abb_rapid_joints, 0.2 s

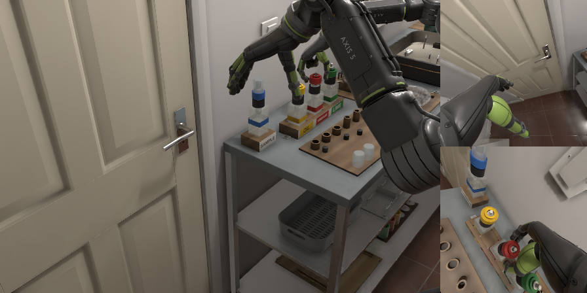R joints 110 61 -111 90 -89 64 -157, 533 -345 165, -21 -2 -98, 97 11 -21, 49, tips 15 15 124, 23 79 125, 6 79 125, -10 40 66, -22 39 60. L joints 131 60 -86 91 92 -97 31, 462 338 442, 0 0 -100, -100 0 0, 96, tips 15 12 123, 21 -106 124, 4 -106 125, -13 -107 122, -28 -104 102. Torso joints 458. Base. Camera 190 1091 831, 38 -75 -54, -90 -42 -4
T_ROB_R: MoveAbsJ [110.4,60.7,-110.5,90.2,-89.4,64.2,-156.5], vmax, fine, tool0;
T_ROB_R: g_MoveTo 49.3;
T_ROB_R: Set_thumb [15.0,14.6,124.2];
T_ROB_R: Set_index [23.3,78.9,125.4];
T_ROB_R: Set_middle [6.4,78.8,125.2];
T_ROB_R: Set_ring [-9.9,40.1,66.0];
T_ROB_R: Set_little [-21.6,39.2,59.8];
T_ROB_L: MoveAbsJ [130.9,60.2,-85.9,90.8,92.2,-97.5,30.9], vmax, fine, tool0;
T_ROB_L: g_MoveTo 96.0;
T_ROB_L: Set_thumb [15.0,12.0,123.1];
T_ROB_L: Set_index [21.1,-105.6,124.2];
T_ROB_L: Set_middle [4.0,-106.2,125.3];
T_ROB_L: Set_ring [-12.5,-106.9,121.5];
T_ROB_L: Set_little [-28.1,-104.4,102.2];
Set_torso [457.8];
Set_base [0.0,0.0,0.0];

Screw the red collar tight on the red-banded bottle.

T_ROB_R: g_MoveTo 44.4;
T_ROB_R: Set_thumb [15.0,18.4,124.2];
T_ROB_R: Set_index [23.3,74.7,125.4];
T_ROB_R: Set_middle [6.4,74.7,125.5];
T_ROB_R: Set_ring [-9.9,40.1,66.1];
T_ROB_R: Set_little [-21.2,39.6,59.0];
Set_base [0.1,0.0,0.0];
